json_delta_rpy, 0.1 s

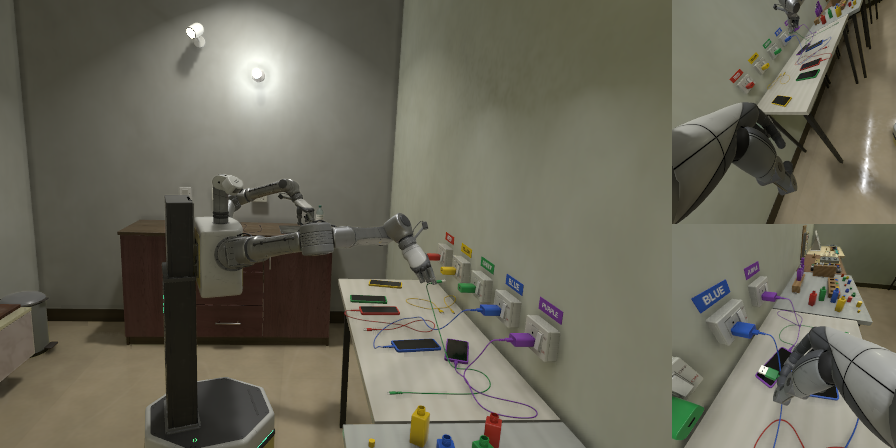R 695 -598 198, 53 -6 -84, -33 -94 -14, 0, tips 19 45 123, 19 60 123, 7 49 67, -12 47 60. L 541 371 204, 4 -7 -100, -50 86 -8, 12, tips 16 -31 123, 18 -70 124, 7 -47 80, -11 -43 71. Base. Camera -203 -1870 690, 37 91 -19, 93 -37 4

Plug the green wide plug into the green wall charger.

{"right": {"position": {"x": 0.4, "y": 0.3, "z": -0.1}}, "left": {"position": {"x": 0.4, "y": 0.3, "z": -0.3}}, "base": {"forward": 17.0, "left": 18.7, "turn_left": -0.9}}
